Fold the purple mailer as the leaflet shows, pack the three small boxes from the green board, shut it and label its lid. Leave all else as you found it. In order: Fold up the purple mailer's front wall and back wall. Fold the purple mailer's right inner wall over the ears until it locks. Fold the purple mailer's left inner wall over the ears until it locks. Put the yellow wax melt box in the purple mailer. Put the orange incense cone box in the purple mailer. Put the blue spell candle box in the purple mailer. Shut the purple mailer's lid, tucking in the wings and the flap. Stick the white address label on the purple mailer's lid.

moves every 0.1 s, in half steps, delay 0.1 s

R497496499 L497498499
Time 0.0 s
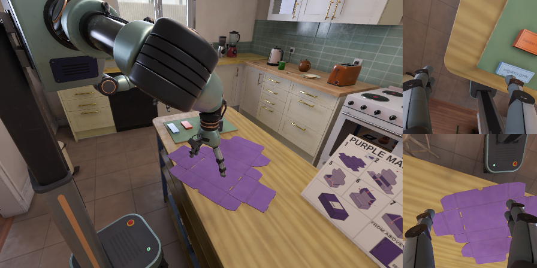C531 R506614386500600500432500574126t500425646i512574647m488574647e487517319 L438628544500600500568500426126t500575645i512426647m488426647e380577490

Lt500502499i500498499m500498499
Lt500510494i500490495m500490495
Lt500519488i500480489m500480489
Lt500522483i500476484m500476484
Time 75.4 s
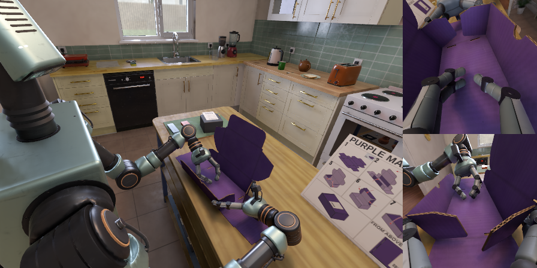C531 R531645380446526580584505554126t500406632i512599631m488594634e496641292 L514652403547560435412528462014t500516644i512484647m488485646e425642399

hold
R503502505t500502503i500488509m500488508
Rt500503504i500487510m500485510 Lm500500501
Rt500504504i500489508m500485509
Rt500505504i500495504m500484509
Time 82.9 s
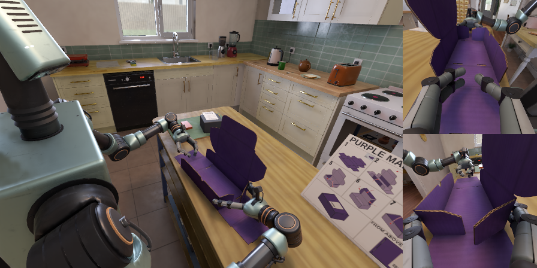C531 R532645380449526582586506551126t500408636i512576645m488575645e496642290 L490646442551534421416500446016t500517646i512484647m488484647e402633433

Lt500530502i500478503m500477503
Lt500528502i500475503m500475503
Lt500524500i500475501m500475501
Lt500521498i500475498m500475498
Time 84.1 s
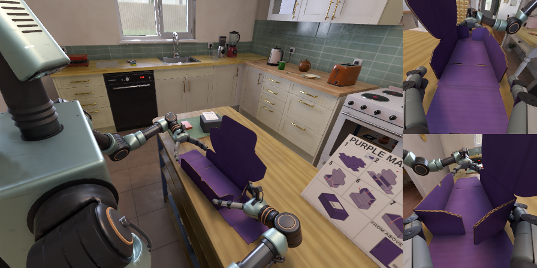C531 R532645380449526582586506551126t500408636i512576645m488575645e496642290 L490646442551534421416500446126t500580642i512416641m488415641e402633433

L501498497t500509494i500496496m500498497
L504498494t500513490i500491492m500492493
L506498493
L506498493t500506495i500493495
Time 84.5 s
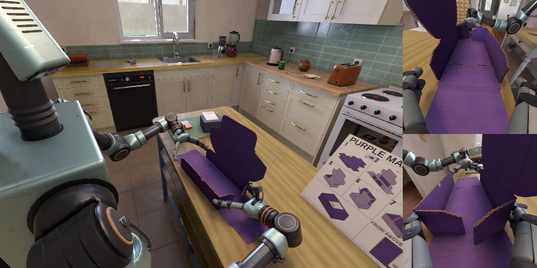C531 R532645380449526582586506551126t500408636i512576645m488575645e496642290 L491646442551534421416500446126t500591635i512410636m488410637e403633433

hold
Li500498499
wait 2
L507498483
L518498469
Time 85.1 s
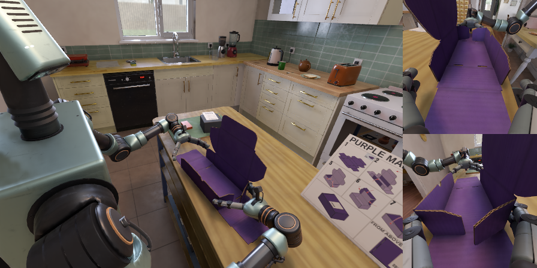C531 R532645380449526582586506551126t500408636i512576645m488575645e496642290 L491646441551534421416500446126t500595632i512406634m488406634e404634433

L525498459
L521498461
L512498474
hold
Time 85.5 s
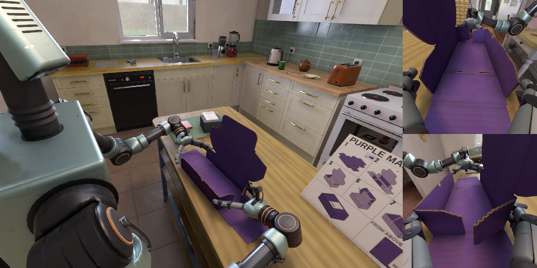C531 R532645380449526582586506551126t500408636i512576645m488575645e496642290 L496646434551534421416500446126t500595632i512406634m488406634e406636428

L499498498
hold
Lt500499502i500507506m500506506
Lt500493507i500512509m500511509
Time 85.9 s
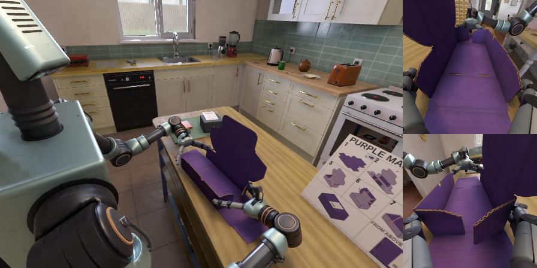C531 R532645380449526582586506551126t500408636i512576645m488575645e496642290 L496646433551534421416500446126t500595632i512406634m488406634e406637428

Lt500480513i500524511m500524511
Lt500488508i500498500m500524511
Lt500482510i500501502m500525509
Lt500474510i500513504m500525506
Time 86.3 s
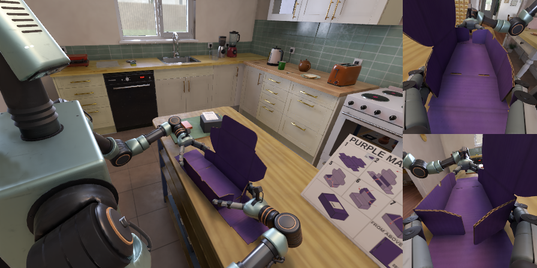C531 R532645380449526582586506551126t500408636i512576645m488575645e496642290 L496646433551534421416500446126t500581642i512417642m488429646e406636428

R500498500 Lt500470510i500518507m500526504
Lt500475507i500525508m500526503
Lt500483503i500525505m500526501
Lt500498500i500523504m500525499
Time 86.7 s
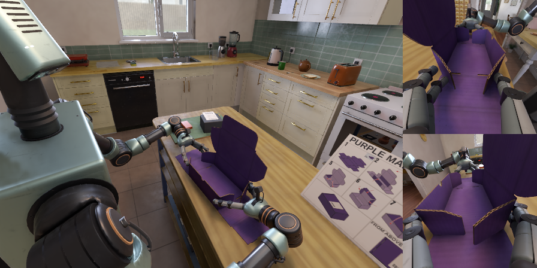C531 R533645380449526582586506551126t500409636i512576645m488574645e496642290 L496646433551534421416500446090t500553653i512438650m488455652e406636428

Lt500513495i500516501m500522498
Lt500515494i500512499m500514497
Lt500513493i500508498
hold
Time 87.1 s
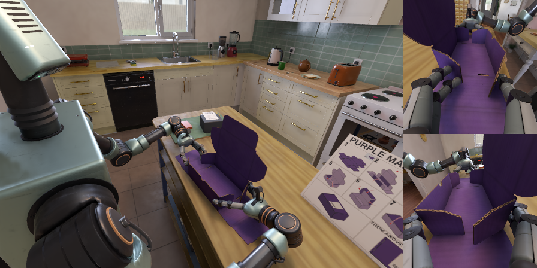C531 R533645380449526582586506551126t500408636i512576645m488574645e496642290 L496646433551535421416500446078t500563649i512460651m488477650e406636428

L499498498t500475502i500507497
Lt500471503i500507497
Lt500463501i500508497
Lt500465495i500509496
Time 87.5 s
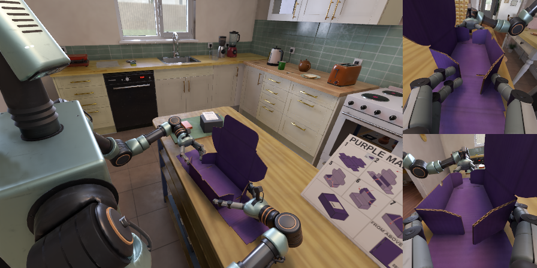C531 R533645380449526582586506551126t500409636i512576645m488574645e496642290 L496646433551534421416500446055t500545649i512467648m488479649e406636428

Lt500469493i500510496
Rt500502502 Lt500481491i500504498
Lt500498493i500498501
Rt500502501 Lt500513497i500495503
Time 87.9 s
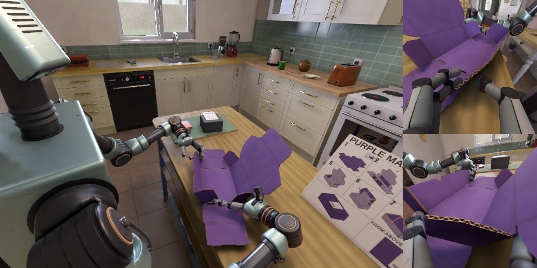C531 R533645380449526582586506551126t500410638i512574646m488573646e496642290 L496646433551534421416500446017t500512641i512476644m488479649e406636428

Rt500502501 Lt500521501i500496502
Lt500531504
Lt500526505
Lt500505504
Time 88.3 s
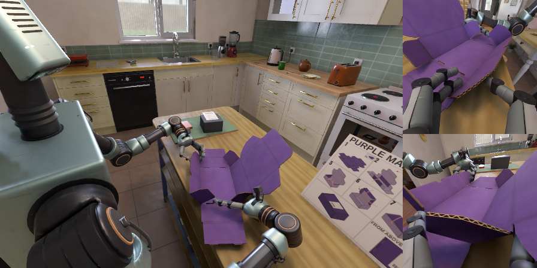C531 R533645380449526582586506551126t500412639i512574646m488573646e496642290 L496646433551534421416500446046t500538643i512471647m488479649e406636428

Lt500490502
Lt500482501
Lt500476498
Lt500476496
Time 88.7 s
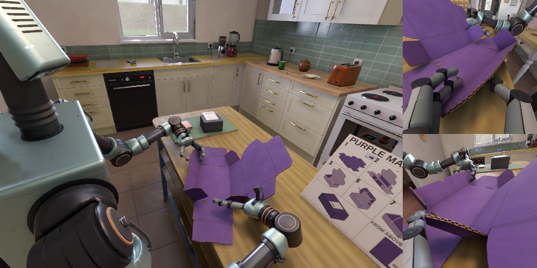C531 R533645380449526582586506551126t500412639i512574646m488573646e496642290 L496647433551534421416500446040t500532646i512471647m488479649e406636428

Lt500481495
Lt500495498
Lt500512501
L498496501t500518502
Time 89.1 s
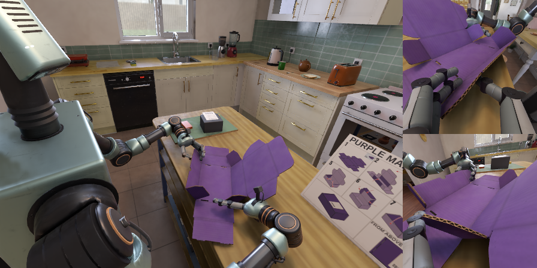C531 R533645380449526582586506551126t500412639i512574646m488573646e496642290 L496646433551534421416500446023t500515643i512471647m488479649e406636428

L493478512t500503501
L486458527t500490499m500499500
L492452530497496504500t500489498i500498500m500497500
L504462527496490511500t500496499i500496500m500496500
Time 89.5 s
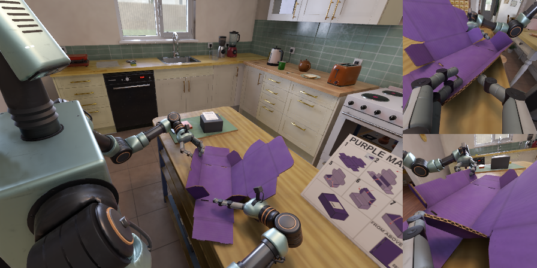C531 R533645380449526582586506551126t500412639i512574646m488573646e496642290 L495641437551535421416500445027t500519644i512471647m488479649e406635430

L521472517495480518500t500501500i500495500m500495500
L533480509492474521500t500515501i500489500m500484498
L541484503491472524500t500528501i500482500m500476496
L544484504492472526500t500539500i500476500m500468495
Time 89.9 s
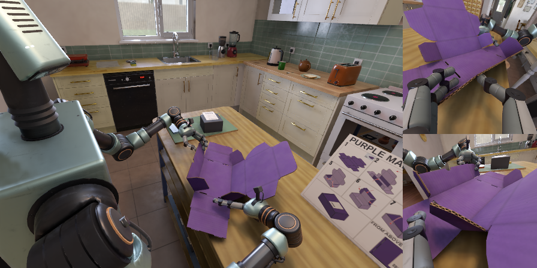C531 R533645380449526582586506551126t500412639i512574646m488573646e496642290 L500636441557538427426486434043t500526644i512463647m488468648e407633433

L544484504492472526500t500543496i500474500m500474498
L542488504492472526500t500535494i500484499m500487500
L545492505493472523500t500523494i500495499m500497501
L545498505496476520500t500510497i500503499
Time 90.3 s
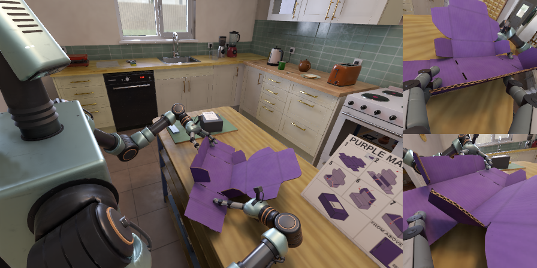C531 R533645380449526582586506551126t500412639i512574646m488573646e496642290 L510634442563546437444470423118t500574641i512437647m488440646e413632431

Rt500501501 L548514508497484512500t500500501i500505500
L550530512497490508500t500493503
L546540513t500481507i500504501m500504501
L539542512t500468507i500511502m500512501
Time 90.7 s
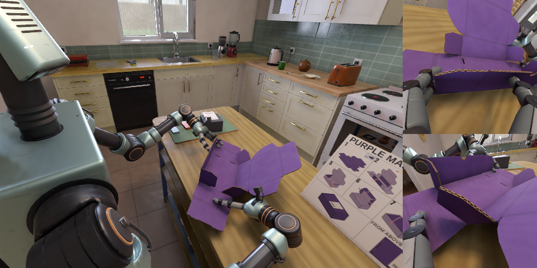C531 R533645380449526582586507551126t500413640i512576645m488573646e496642290 L520638444565549442455464418118t500577640i512441646m488442646e421630429

R497498499 L523540507t500457504i500521501m500523500
L509534500t500454499i500527500m500529499
L503520496t500471498i500516500m500520500
Lt500485497i500510498m500513498
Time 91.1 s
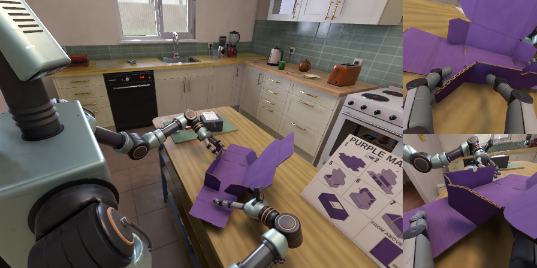C531 R533646380450526582586507550126t500413640i512581643m488573646e495642289 L524646446565550442455463419050t500532645i512464648m488465646e426627429

Lt500498499
Lt500494499i500511497m500514498
R496498497t500511505i500497502m500494501 Lt500498500i500506499m500510499
R495498480t500522506i500488504m500486501 Lt500500501i500502500m500507500
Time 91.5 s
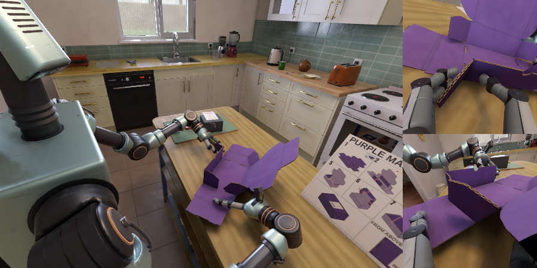C531 R533646380450526583586507550126t500413640i512580643m488573646e495642289 L525647446565550443456463418035t500525644i512474645m488472646e426628428

R493498457m500486501 Lt500500501i500500501m500504500
R491500440t500509501i500488503m500488500 Lt500500501i500499501
R491500429t500499500i500491502m500488500
R490500423t500501500i500485502m500488500 Lm500502500
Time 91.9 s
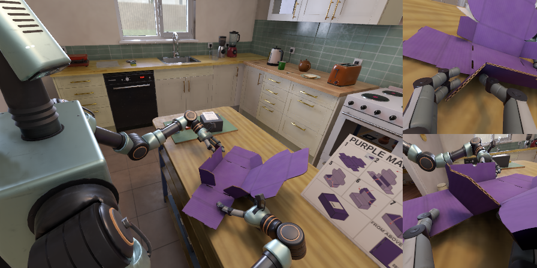C531 R532646371450526582586506551114t500434646i512572645m488556647e495642282 L525647446565550443456463418033t500525645i512474646m488476646e426628428

R490498418t500508500i500485501m500488500
R490498418500498500500t500509499i500487500m500488500
R487496422499498498500t500509499i500488500m500488500
R486494434496498497500t500508500i500488500m500488500 Lt500501500
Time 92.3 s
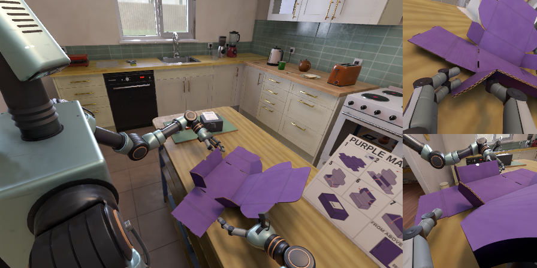C531 R530646354449527582586506551091t500441646i512556646m488542647e494639264 L525646446565550443456464418033t500526645i512474646m488477646e426628428

R482492449491498495500t500509500i500487500m500488500
R477490465488498493500t500510500i500488500m500488500
R474488482486498489500t500511500i500488500m500488500
R472486493483498488500t500510500i500488500m500488500
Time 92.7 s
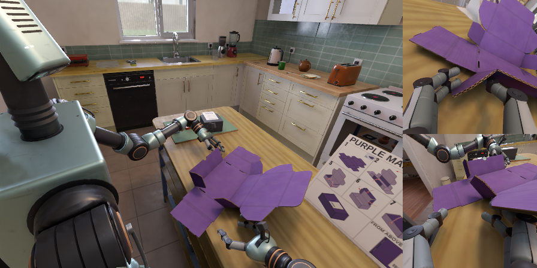C531 R526645344450534579585506552066t500452646i512541646m488527647e494633249 L525647446565550443456464418034t500527645i512474646m488477646e426628428

R470486501481498487500t500510500i500488500m500495500
R468484507479496488500t500512500i500488500m500495500
R469484508478496486500t500512500i500488500m500496500
R469482508478496486500t500512500i500488500
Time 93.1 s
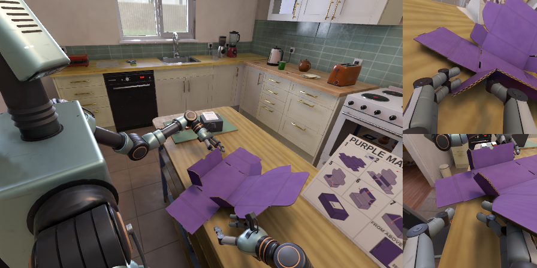C531 R520642344452550572585506553041t500465646i512527647m488519647e495630245 L525646446565550443456464418034t500526645i512474646m488477646e426628428

R469484508481498487500t500512500i500495500
R478488504487498491500t500512500i500495500
Rt500510497i500491498m500492497
Rt500521490i500480492m500482492
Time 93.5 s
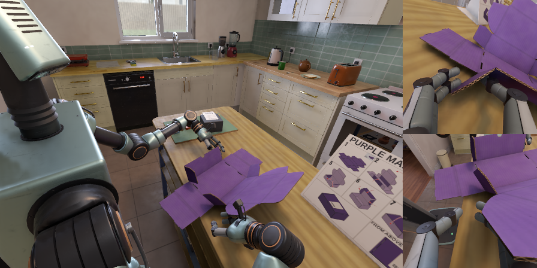C531 R516640345455562565585505553020t500480646i512518647m488516647e495632249 L524646446565550443456464418034t500526645i512474646m488477646e426628428

Rt500526486i500476490m500478490
Rt500516492i500486494m500488495
Rt500488508i500514506m500514506
Rt500487508i500514506 Li500491500m500493500
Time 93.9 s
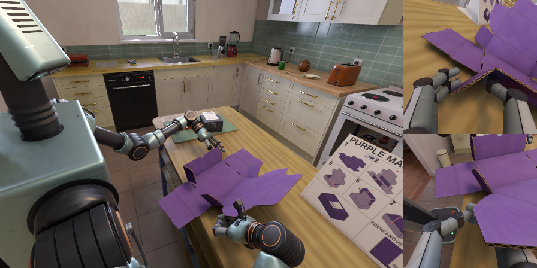C531 R516640345455562565584505553000t500496638i512502641m488502641e495632249 L525647446565550443456464418034t500526645i512474646m488477646e426628428

Li500476501m500478501
Ri500507502 Li500475501m500475502
Rt500498500i500505501 Li500478500m500475500
Li500487499m500475497
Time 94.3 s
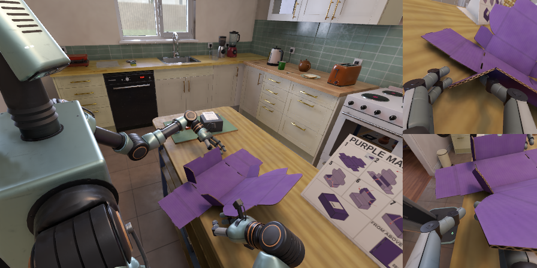C531 R516640345455562565584505553015t500484646i512516647m488515647e495632249 L525647446565550443456464418056t500526645i512452648m488455648e426628428

Lm500478495
Ri500499500 Lm500485496
L498502501
Lm500497500
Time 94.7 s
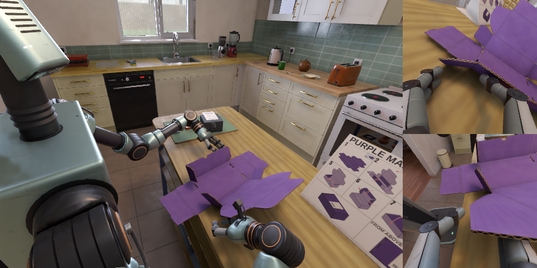C531 R516640345455562565584505553017t500483645i512518647m488516647e495632249 L525646446565550443456464418069t500526645i512443647m488438645e426628428

Ri500499500 Lm500503502
Lm500509503
Lm500513503
Lm500515502
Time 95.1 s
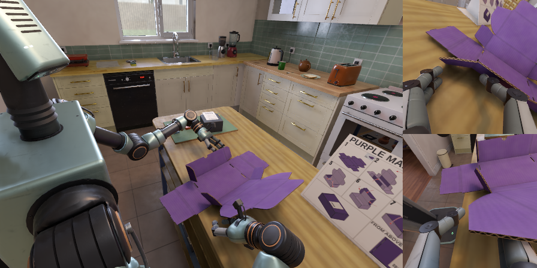C531 R516640345455562565584505553016t500483645i512517647m488516647e495632249 L525646446565550443456464418067t500526645i512443647m488442647e426628428

L496500500m500512501
L486498513m500503499
L474498530m500493499
L467498538m500489499
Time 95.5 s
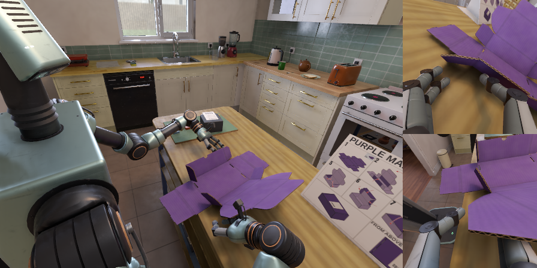C531 R516640345455562565584505553016t500483645i512517647m488516647e495632249 L523647448565550443456463418061t500527645i512443647m488454648e426628429

L467496538m500491499
L467498538m500488498
L469500537m500486497
L479500526m500484496
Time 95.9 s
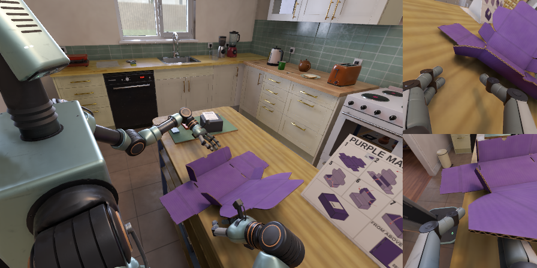C531 R516640345455562565584505553016t500483645i512517647m488516647e495632249 L517646456565550443456464418066t500527645i512443647m488444647e422626434

Lm500486496
L496502502m500490497
Lm500495499
L497500499t500516501i500512500m500519502
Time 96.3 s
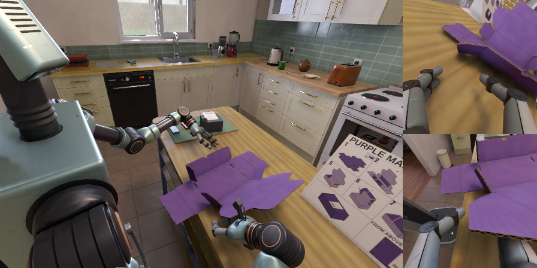C531 R516640345455562565584505553016t500483645i512517647m488516647e495632249 L515646458565550443455464418070t500526645i512443647m488436645e421625436

L499474498t500529500i500503500m500514502
R498498501 L505442496497498504500t500532500i500494500m500504502
L523430491493490508500m500492501
L543440484487482515500m500491500
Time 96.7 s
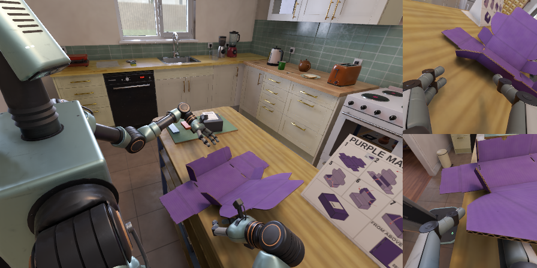C531 R516640346455562565584505553016t500483645i512517647m488516647e495632250 L516639458565550443458462418094t500556646i512443647m488446647e421624436

L564452476483474521500
L577462475479468526500
L580470473477468526500
L582470472477468526500
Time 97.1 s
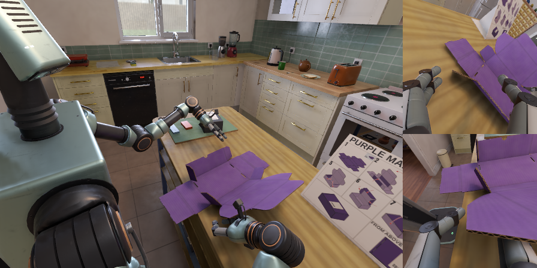C531 R516640346455562565584505553016t500483645i512517647m488516647e495632250 L530630454567554449481446418105t500561646i512440647m488440647e430620434

L575478467483472524500
L571486462486476518500
L564502454490484511500
L556514449494490507500
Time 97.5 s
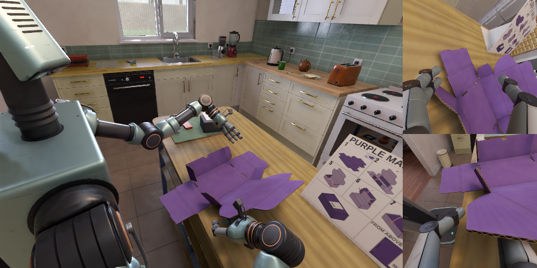C531 R516640345455562565584505553016t500483645i512517647m488516647e495632250 L546627447568558455505435424105t500562646i512439647m488439647e443613428

L551522445
L547524445
L530516461
L510506484
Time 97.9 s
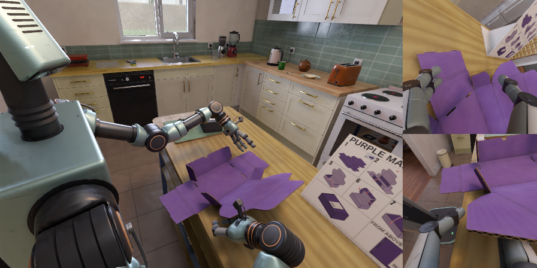C531 R516640345455562565584505553016t500483645i512517647m488516647e495632250 L557632436567559455509434426105t500562646i512439647m488439647e450610421

hold
hold
hold
hold
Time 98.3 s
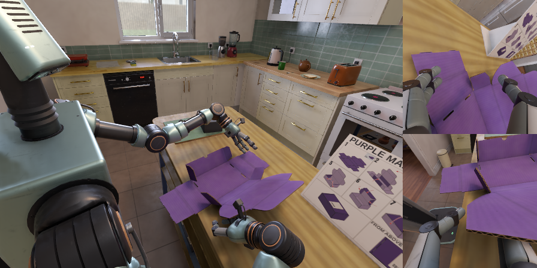C531 R516640345455562565584505553016t500483645i512517647m488516647e495632249 L558632435568559456509434425105t500562646i512439647m488439647e451610419

L496496502
L495496503
hold
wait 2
L502518495
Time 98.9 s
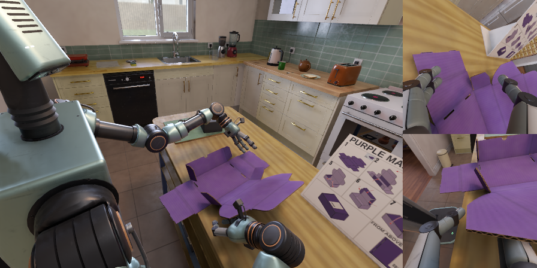C531 R516640345455562565584505553016t500483645i512517647m488516647e495632249 L557632435568559456509434425105t500562646i512439647m488439647e451610420

L504538489
L502540490
L498528496
L497524499
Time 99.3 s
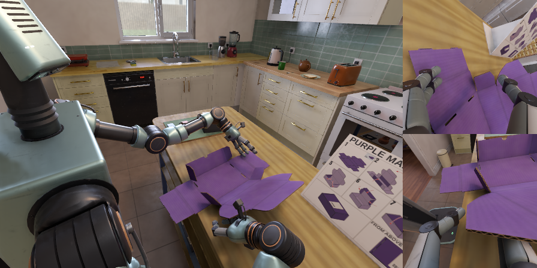C531 R516640345455562565584505553016t500483645i512517647m488516647e495632249 L558638434568559456508434425105t500562646i512439647m488439647e451611419

L497520499
L497512499
L496506500
Lm500496499
